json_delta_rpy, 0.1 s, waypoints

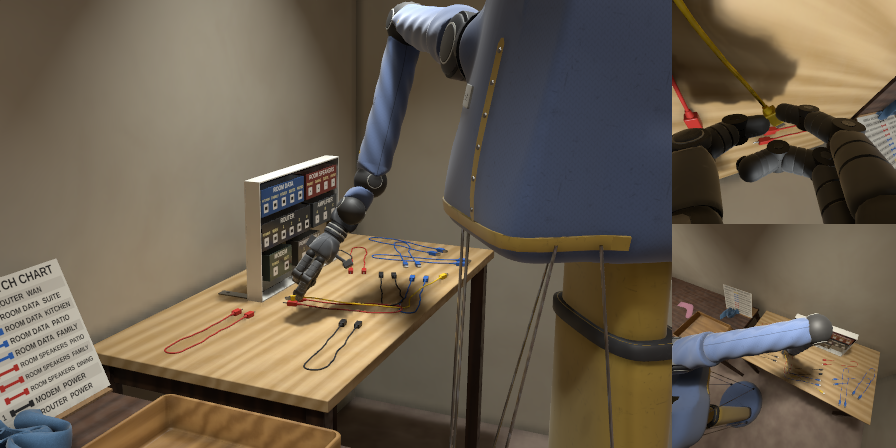R 397 -665 891, 61 21 -77, 27 85 44, 0, tips 0 -28 165, 15 -1 169, -15 -25 119. Base. Camera 656 1393 1573, -17 -96 -23, -98 18 0

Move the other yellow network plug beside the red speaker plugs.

{"arm": {"position": {"x": 3.8, "y": 3.7, "z": -37.8}, "rotation": {"roll": -0.1, "pitch": 0.2, "yaw": 1.3}, "grip": 0.01, "thumb": {"thumb_x": 0.0, "thumb_y": 15.4, "thumb_z": -5.9}, "index": {"index_x": 0.0, "index_y": -22.8, "index_z": -16.4}, "middle": {"middle_x": 0.0, "middle_y": -0.1, "middle_z": -0.2}}, "base": {"forward": 0.1, "left": 0.1, "turn_left": 0.0}}
